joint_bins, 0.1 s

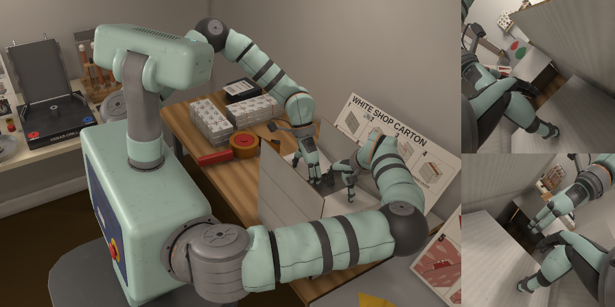R joints 92 43 -85 81 -80 64 119, 518 -43 207, 0 -11 -99, 0 99 -11, 67, tips 12 -3 104, 17 77 105, 3 77 105. L joints 115 45 -121 94 -39 39 110, 473 54 206, -1 12 -99, 1 99 12, 67, tips 13 2 104, 17 -76 106, 4 -77 106. Torso joints 276. Base. Camera -132 -599 997, 38 67 -64, 87 -49 0

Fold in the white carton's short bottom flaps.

126 127 123 126 124 128 126 179 128 128 128 128 128 128 128 128 128 127 124 122 127 125 124 131 183 128 127 128 128 128 128 128 128 128 128 128 128 128
